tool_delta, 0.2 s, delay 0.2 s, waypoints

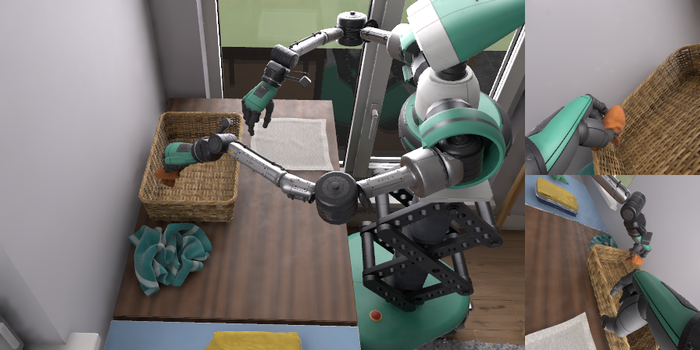R -10 969 1123, -6 100 -6, -70 -8 -71, 25, tips 15 19 124, 15 75 126, 6 43 74, -10 40 66, -21 39 60. L -248 998 975, -30 95 7, 91 31 -27, 0, tips 12 -44 124, 16 -67 125, 7 -45 62, -10 -43 56, -22 -42 51. Base. Camera 1141, 0 72 69, 100 0 0

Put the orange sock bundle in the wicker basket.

R500500499499500500500t500500500i500500500m500500500r500500500l500500500 L495500563t504488495i501512497m500500500r500500500l501501500 B501500500
